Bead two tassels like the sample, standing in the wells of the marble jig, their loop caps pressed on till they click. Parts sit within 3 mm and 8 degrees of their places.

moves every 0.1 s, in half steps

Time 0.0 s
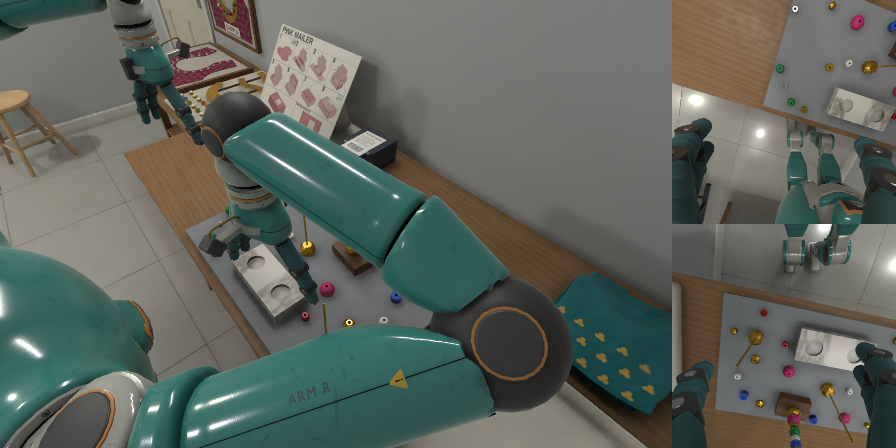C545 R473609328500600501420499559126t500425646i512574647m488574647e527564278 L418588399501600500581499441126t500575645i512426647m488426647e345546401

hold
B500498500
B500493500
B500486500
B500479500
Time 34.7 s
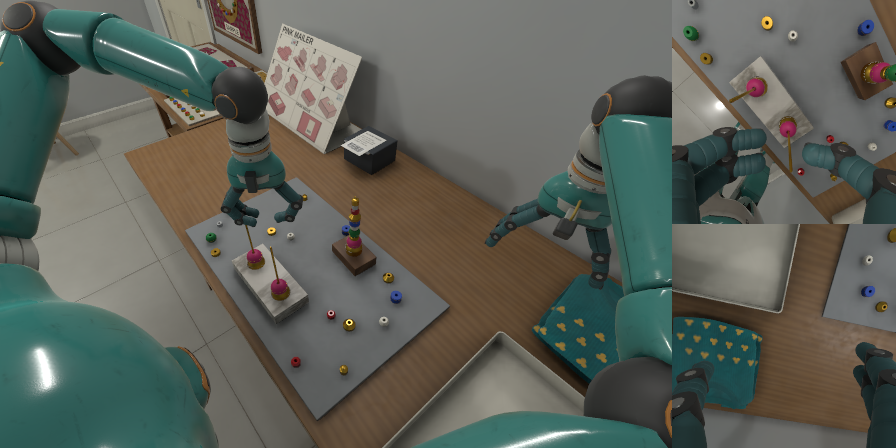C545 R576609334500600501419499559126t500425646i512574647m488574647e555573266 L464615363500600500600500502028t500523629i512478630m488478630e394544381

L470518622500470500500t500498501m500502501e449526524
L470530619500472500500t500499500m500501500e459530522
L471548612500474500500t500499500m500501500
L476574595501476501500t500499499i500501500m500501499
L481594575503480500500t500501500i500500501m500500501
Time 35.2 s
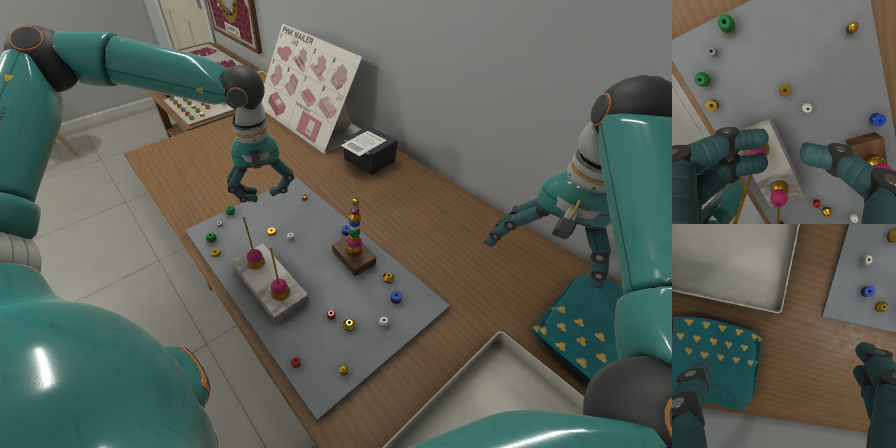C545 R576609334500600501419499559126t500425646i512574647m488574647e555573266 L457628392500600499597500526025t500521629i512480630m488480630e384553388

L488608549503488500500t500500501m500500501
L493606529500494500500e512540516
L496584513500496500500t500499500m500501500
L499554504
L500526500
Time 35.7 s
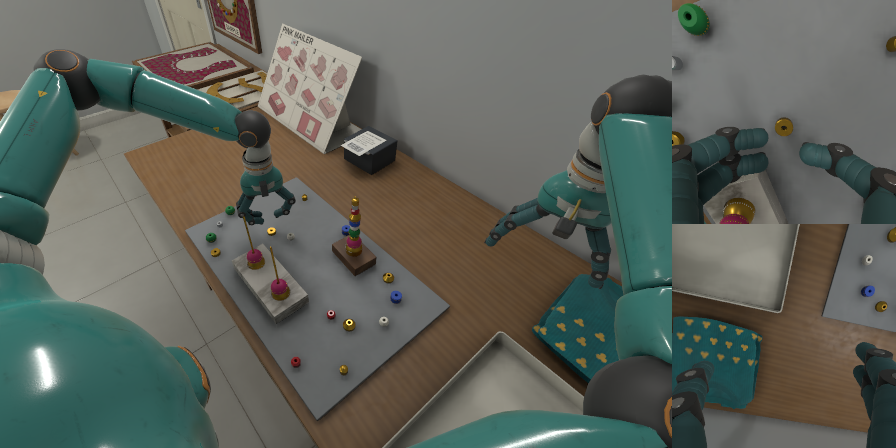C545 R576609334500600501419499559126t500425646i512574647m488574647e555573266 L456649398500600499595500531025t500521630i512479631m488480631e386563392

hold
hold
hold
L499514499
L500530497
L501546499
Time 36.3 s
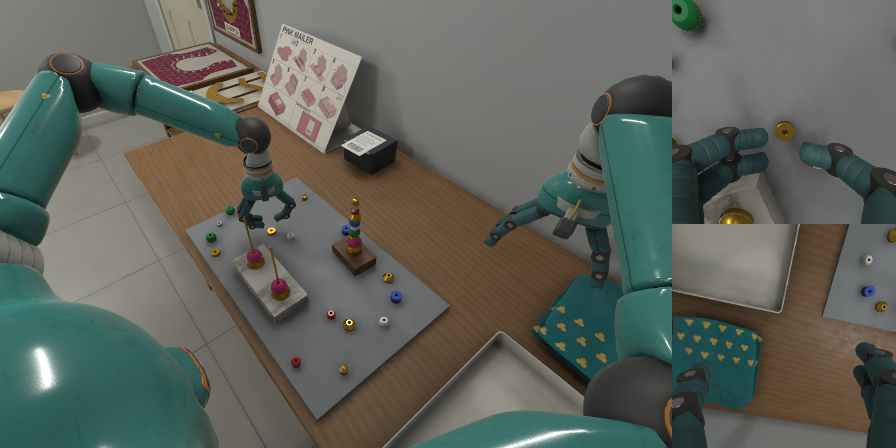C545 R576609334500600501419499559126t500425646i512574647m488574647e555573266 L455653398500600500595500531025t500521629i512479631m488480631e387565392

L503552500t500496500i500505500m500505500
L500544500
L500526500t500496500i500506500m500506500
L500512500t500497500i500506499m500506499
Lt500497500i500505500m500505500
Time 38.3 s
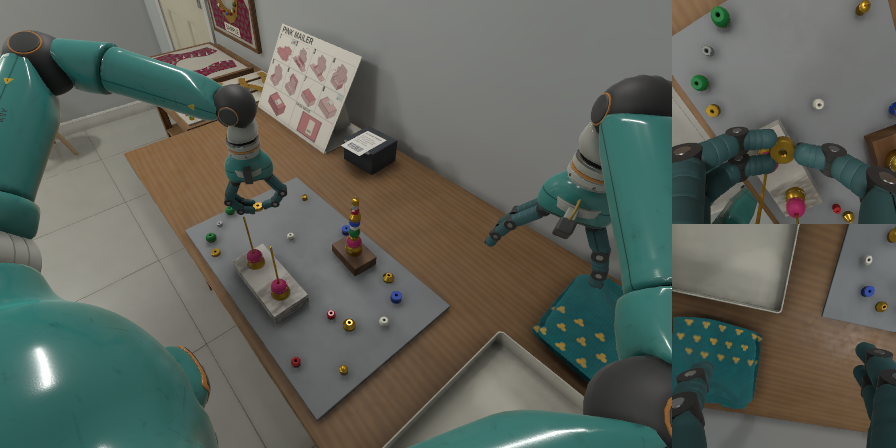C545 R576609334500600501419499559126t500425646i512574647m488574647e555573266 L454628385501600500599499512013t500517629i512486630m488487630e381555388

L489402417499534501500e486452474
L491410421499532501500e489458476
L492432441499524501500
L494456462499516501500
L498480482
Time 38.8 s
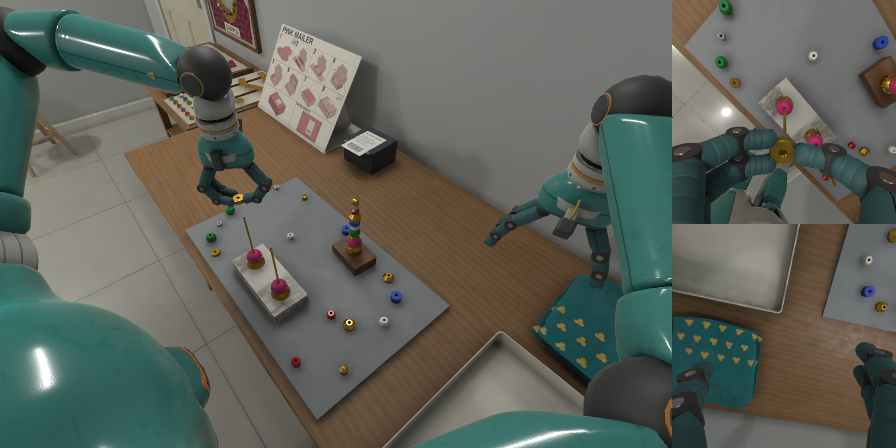C545 R576609334500600501419499559126t500425646i512574647m488574647e555573266 L452610369500600500599500490013t500517629i512486630m488487630e379546383

hold
L501500501500500500500
hold
L500504500
L500516500
L501528501
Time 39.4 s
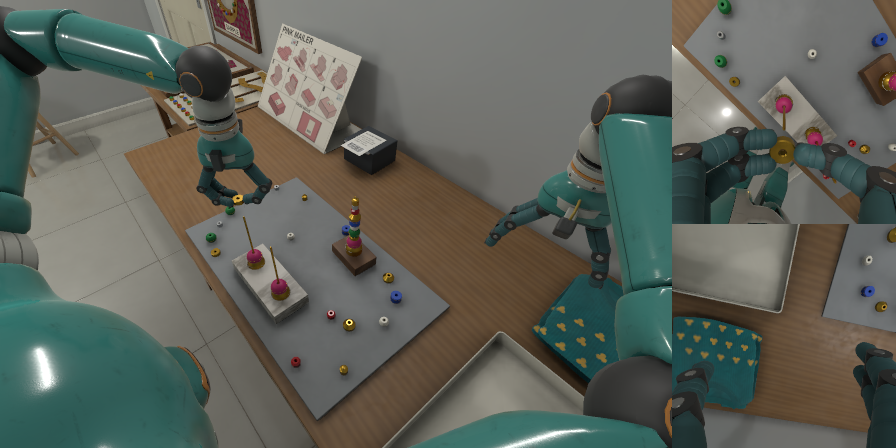C545 R576609334500600501419499559126t500425646i512574647m488574647e555573266 L452611368500600500599500490013t500517629i512486630m488487630e379546383

L501536501
L501536501
L500532500
L501528499
L500532500
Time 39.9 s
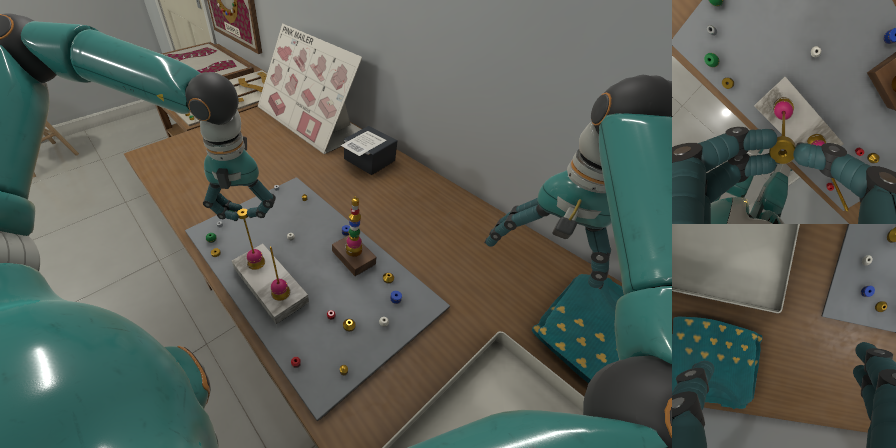C545 R576609334500600501419499559126t500425646i512574647m488574647e555573266 L452620369500600500599500490013t500517629i512486630m488487630e380549385

L500542500e506510505
L500560500e512514508
L500572500e516522512
L500564500500502500500e513522512
L499544499t500499500
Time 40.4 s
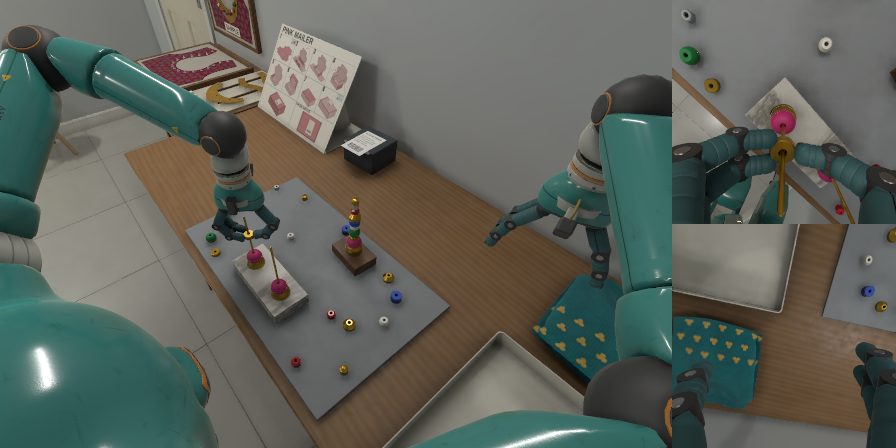C545 R576609334500600501419499559126t500425646i512574647m488574647e555573266 L452635369500600500599500489013t500517629i512486630m488487630e384554388

L500518500i500501500m500501500
Lt500501500i500499500m500499500
Lt500502500i500498500m500498500
Lt500504500i500496500m500496500
Lt500504500i500496500m500496500
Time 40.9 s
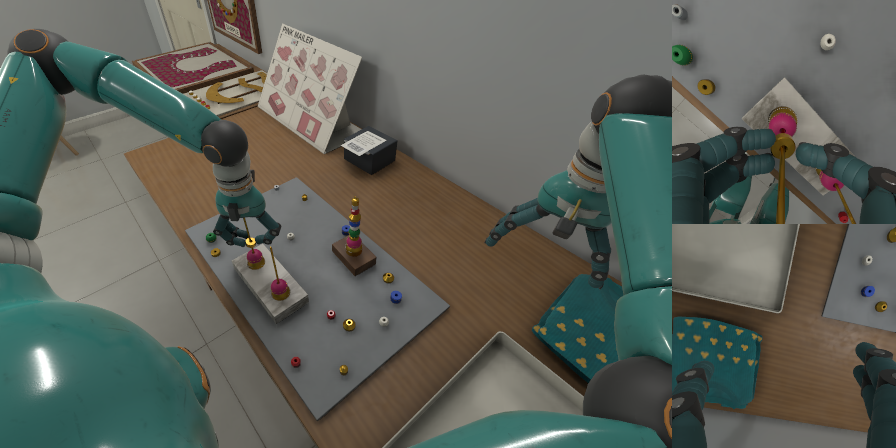C545 R576609334500600501419499559126t500425646i512574647m488574647e555573266 L452638369500600500599500489017t500519629i512484630m488485630e384555388

Lt500502500i500496500m500495500
Lt500501500i500497500
hold
L500490500
L500474500
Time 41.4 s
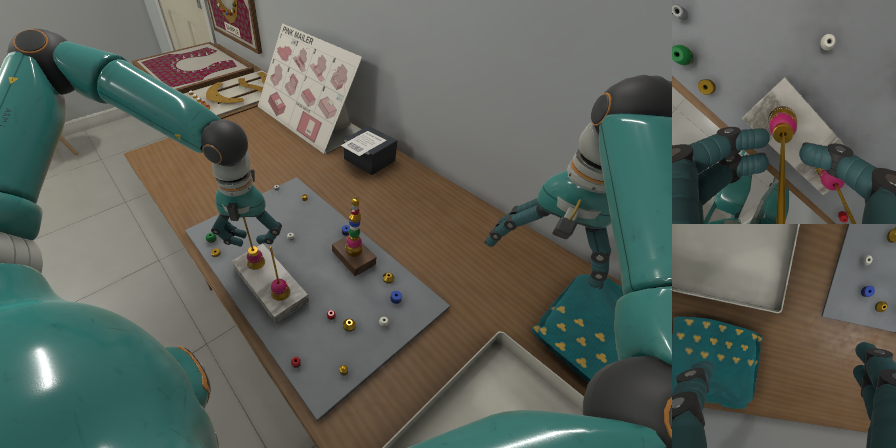C545 R576609334500600501419499559126t500425646i512574647m488574647e555573266 L452637369500600500599500489024t500521629i512480631m488480630e384555388

L500446500
L500416500
L499402501e478464480
L494406503500498500500e478466480
L472440513500496500500e458486489
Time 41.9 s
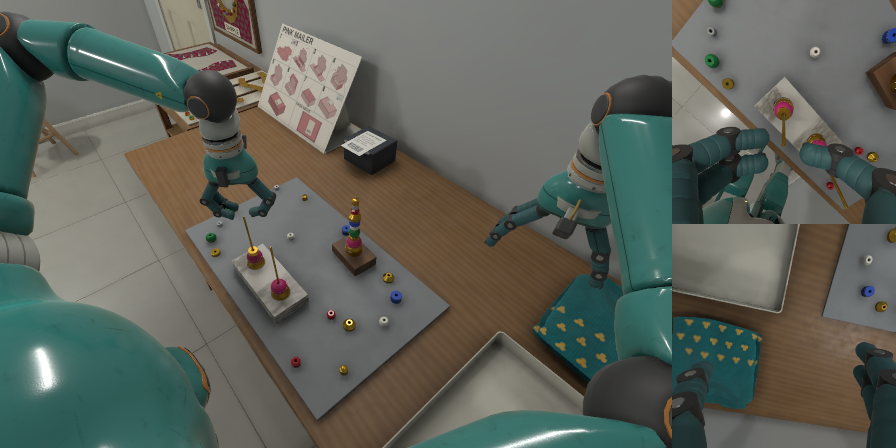C545 R576609334500600501419499559126t500425646i512574647m488574647e555573266 L452616369500600500599500489024t500521629i512480631m488480630e379547384

L438488527499492501500e431510499
L413530539499490501500e411530503
L407554543500490500500e405542500
L421576536500492500500e421548501
L438596527500494500500e445546501
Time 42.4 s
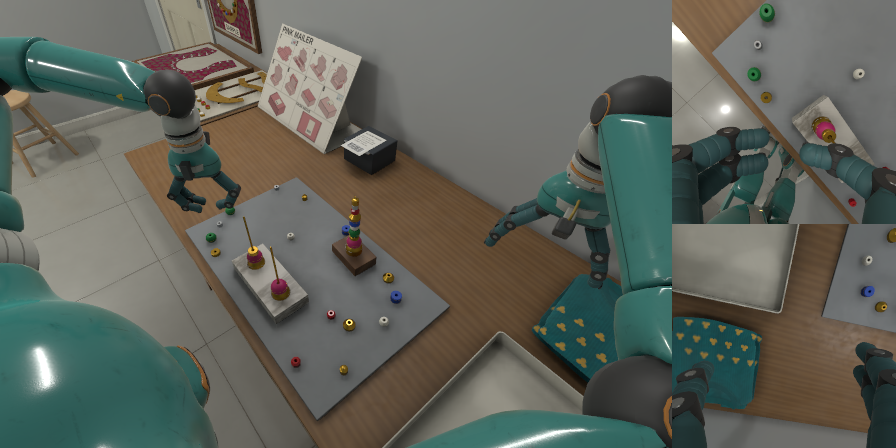C545 R576609334500600501419499559126t500425646i512574647m488574647e555573266 L432624378501600500600499497024t500521629i512480631m488480630e358555384

L458606519500496500500
L475608510
L487588505501498501500
L496560502
L500532500
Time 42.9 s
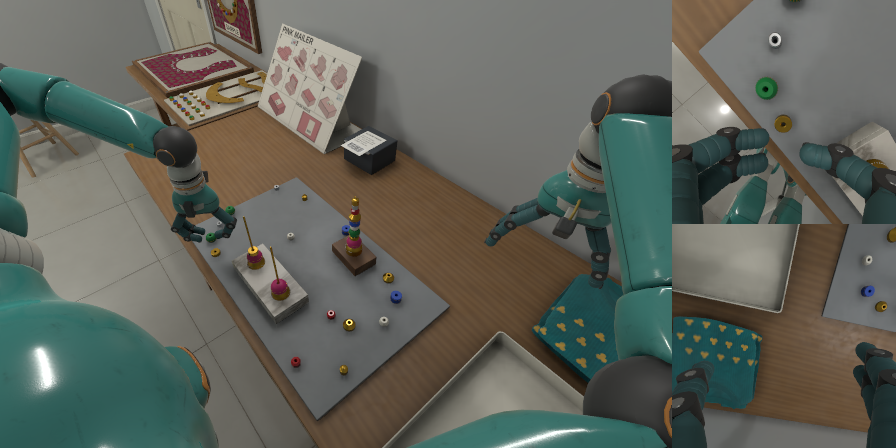C545 R576609334500600501419499559126t500425646i512574647m488574647e555573266 L425648381500600500600500500024t500521629i512480631m488480630e355564387

L500512500
hold
hold
L500502500
L500514500
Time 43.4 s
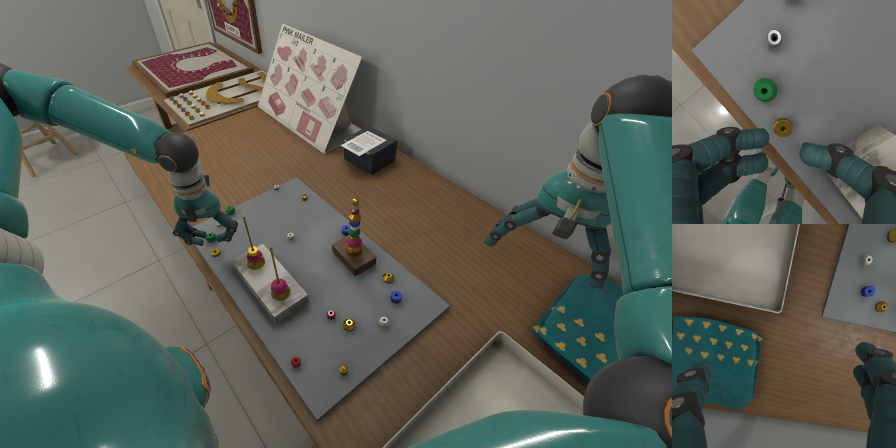C545 R576609334500600501419499559126t500425646i512574647m488574647e555573266 L425650381500600500600500500024t500521629i512480631m488480630e356565387

L500530500
L500546500e519508509
L500552500t500494500i500504500m500504500
L500542500i500505500m500505500
L499528501t500495500i500505500
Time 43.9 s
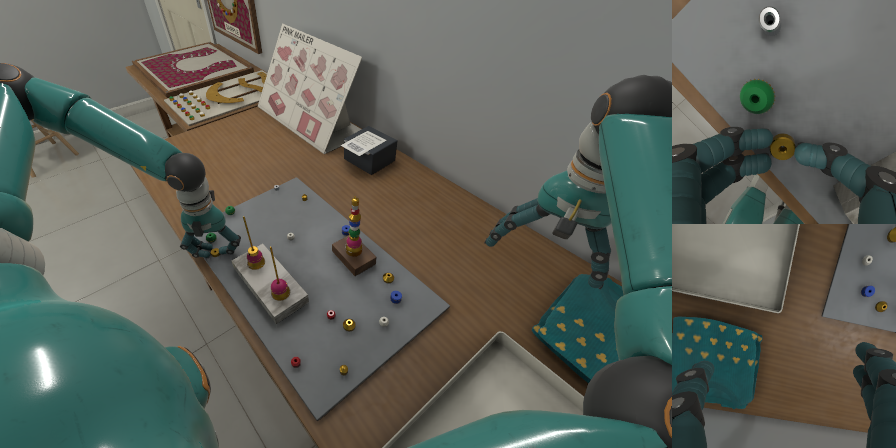C545 R576609334500600501419499559126t500425646i512574647m488574647e555573266 L425661381500600500600500500016t500517629i512484631m488483630e360567389

L500512500t500497500i500505500m500505500
L500504500t500503500i500500501m500505500
Lt500502500i500500499m500499500
Lt500499499i500501499m500500499
Lm500499500
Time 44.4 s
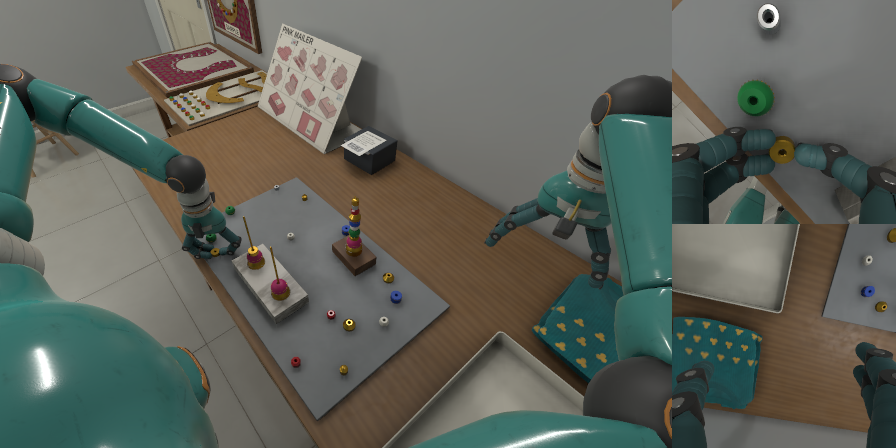C545 R576609334500600501419499559126t500425646i512574647m488574647e555573266 L425662381500600500600500500015t500517628i512485630m488485629e360568390

Li500502500m500501500
hold
hold
L500488500t500498500
L500470500
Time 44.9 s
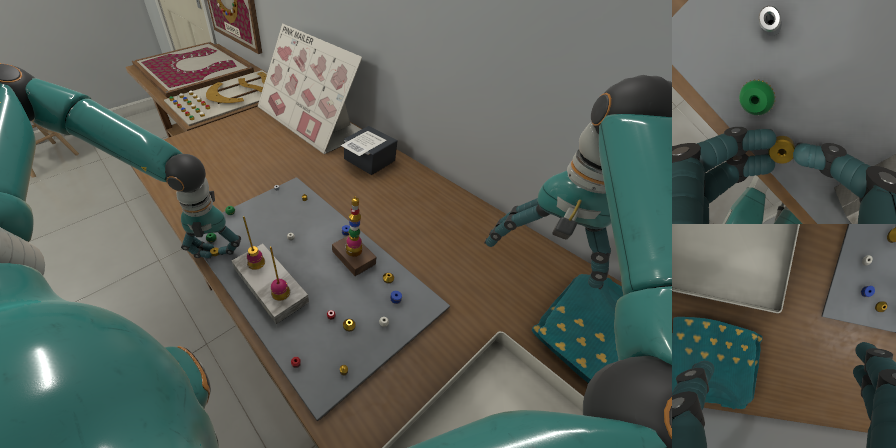C545 R576609334500600501419499559126t500425646i512574647m488574647e555573266 L425660381500600500600500500014t500516629i512485630m488485630e360568389

L504440498i500502500
L507414495t500499500
L514392491m500501500e488462481
L522382485499502501500e499456483
L537382474499504501500t500498499e519454488
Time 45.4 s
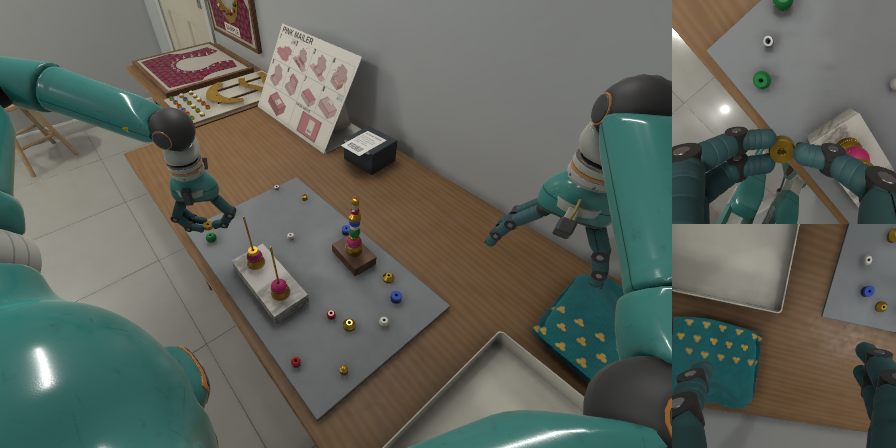C545 R576609334500600501419499559126t500425646i512574647m488574647e555573266 L429634378500600500600500499014t500516629i512486631m488485630e356560385

L551390462i500503499m500502500e541450491
L566406452500504500500t500497499
L581422441500506500500
L592446432500506500500
L599464427500506500500t500498500e611456485
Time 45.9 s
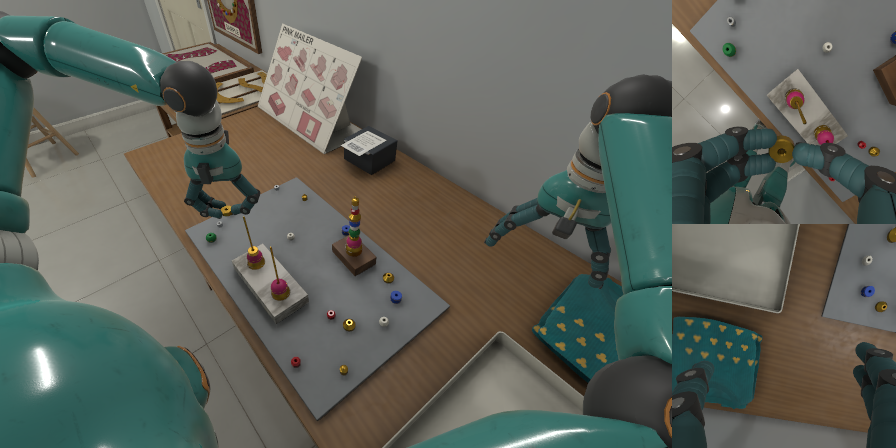C545 R576609334500600501419499559126t500425646i512574647m488574647e555573266 L449613363500600500600500494013t500516629i512486631m488486631e375547383

L597478429499508499500e612464478
L592486432499508499500t500498499e605472474
L567492447
L542494468
L521498486499502499500
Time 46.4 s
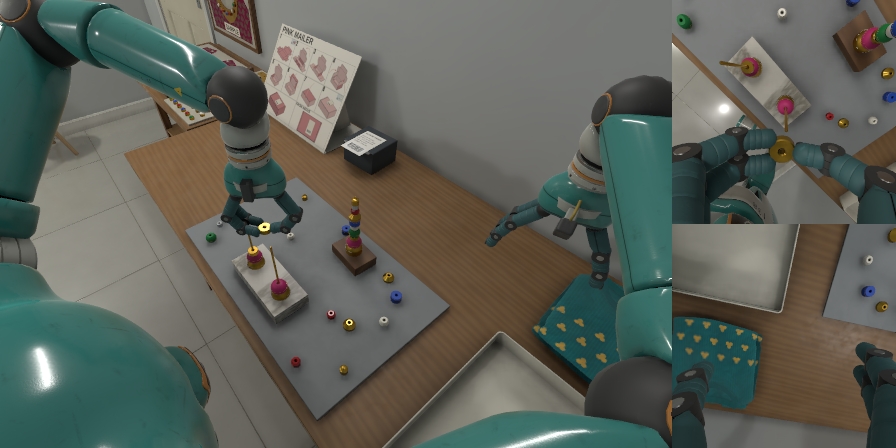C545 R576609334500600501419499559126t500425646i512574647m488574647e555573266 L467610349500600500599500490013t500516629i512486631m488486631e398540378

hold
L500500500
hold
L500502500
L500514500
L499528499
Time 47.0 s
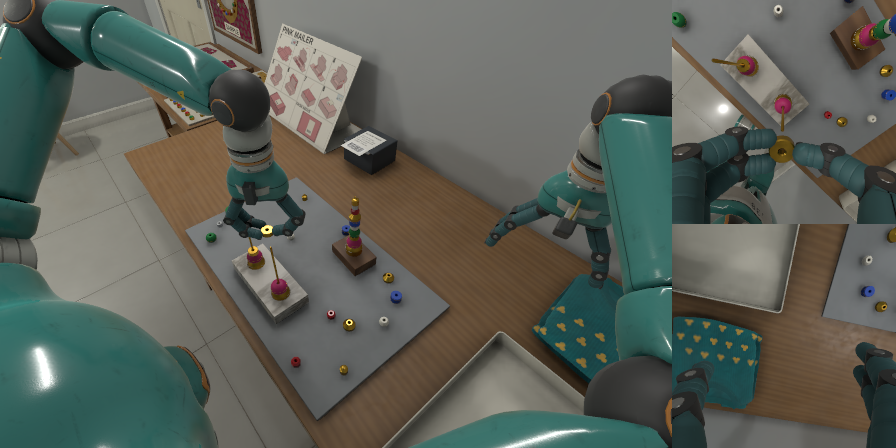C545 R576609334500600501419499559126t500425646i512574647m488574647e555573266 L468612349500600499599500489013t500516629i512486631m488486631e400541378

L499536499
L499536499
L499530499
L500526500
L500532500
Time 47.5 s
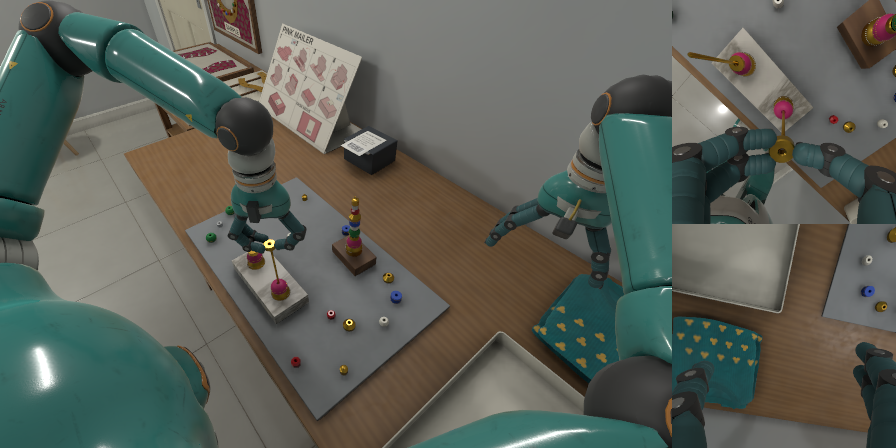C545 R576609334500600501419499559126t500425646i512574647m488574647e555573266 L467620349500600499599500489013t500516629i512486631m488486631e401544380

L500544500e511510502
L500562500
L500572500
L500562500
L500542500t500499499i500502499m500501500
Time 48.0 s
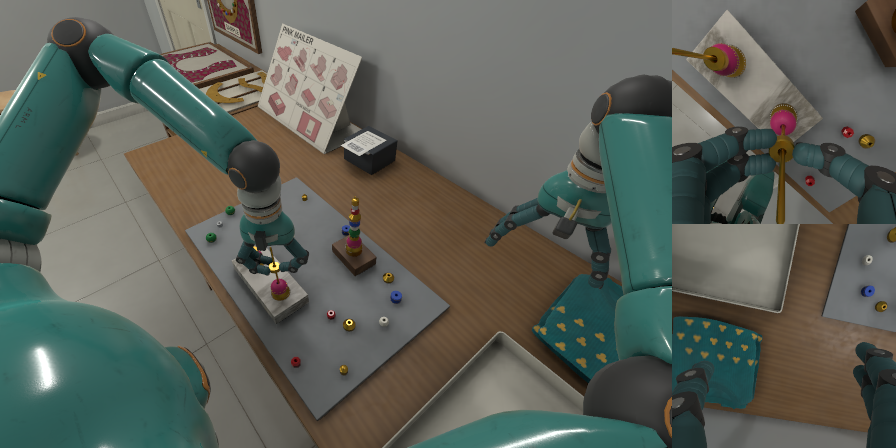C545 R576609334500600501419499559126t500425646i512574647m488574647e555573266 L468636349500600499599500489013t500516629i512486631m488486631e406550382

L500518500t500499500i500501500
Lt500501500i500499500m500499500
L500498500t500502500i500498500m500498500
Lt500504500i500496500m500496500
Lt500504500i500495500m500495500
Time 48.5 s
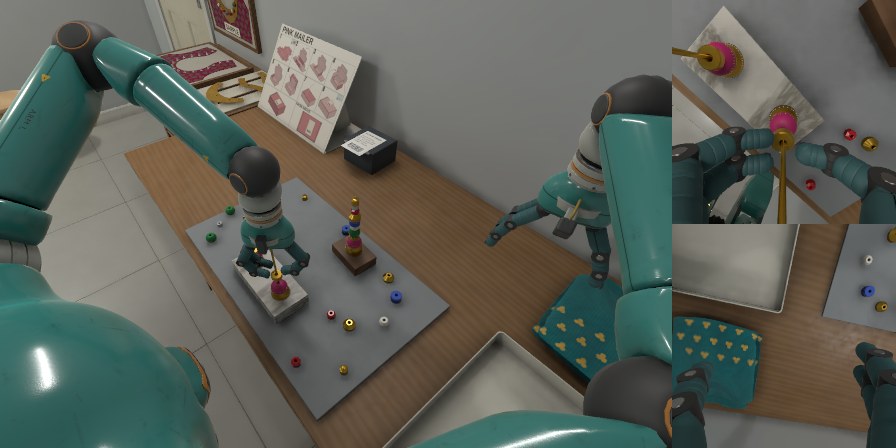C545 R576609334500600501419499559126t500425646i512574647m488574647e555573266 L468637349500600499599500489019t500519630i512483631m488483631e407551382

hold
hold
hold
L500480500
L500456500t500502500i500498500m500498500
L500420500
